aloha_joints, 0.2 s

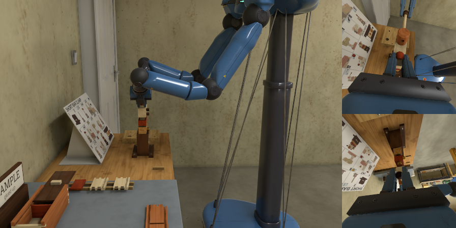R joints -4 26 85 45 -103 -72, 581 -31 259, 0 69 -73, -100 0 0, 19. L joints 11 27 81 53 -109 97, 582 146 258, 1 -76 -65, -100 -1 0, 19. Torso joints 725. Base. Camera 499 1584 540, -4 -97 -23, -100 4 0
[0.198, 0.467, 1.412, 0.918, -1.909, 1.693, 0.20, -0.063, 0.458, 1.489, 0.781, -1.804, -1.261, 0.20, 0.725, 0.000, 0.000, 0.000]

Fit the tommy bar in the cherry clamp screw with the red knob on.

[0.199, 0.467, 1.412, 0.918, -1.909, 1.693, 0.00, -0.064, 0.456, 1.495, 0.778, -1.801, -1.264, 0.00, 0.725, 0.000, 0.000, 0.000]
